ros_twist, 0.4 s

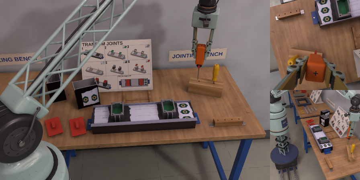R 1028 -66 271, 1 0 -100, -37 93 0, 41. Base. Camera -130 -600 993, 60 52 -61, 64 -77 -3

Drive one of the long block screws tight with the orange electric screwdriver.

twist: {linear: {x: -0.209, y: -0.027, z: 0.020}, angular: {x: 0.00, y: 0.00, z: 0.00}}
gripper: {position: 0.032}
cmd_vel: {linear: {x: 0.000, y: 0.000}, angular: {z: 0.000}}
